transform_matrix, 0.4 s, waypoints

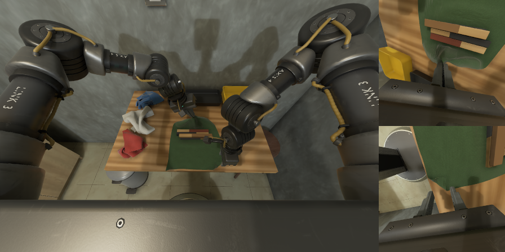R 327 -146 61, 0 0 -100, 100 -1 0, 40. L 544 -12 101, 10 -41 -91, 6 91 -41, 2. Base. Head 0 55. Camera 122 0 602, 57 0 -82, 0 -100 0
right matrix: 0.013 1.000 0.001 0.327 1.000 -0.013 0.000 -0.146 0.000 0.001 -1.000 0.061; gripper: 0.040
left matrix: -0.994 0.060 0.096 0.544 0.015 0.911 -0.411 -0.012 -0.112 -0.407 -0.906 0.101; gripper: 0.002
base: 0.000 0.000 0.000
head: 0.001 0.961

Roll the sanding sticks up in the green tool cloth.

left matrix: -0.971 0.100 0.215 0.504 0.010 0.924 -0.383 -0.015 -0.237 -0.370 -0.898 0.104; gripper: 0.003
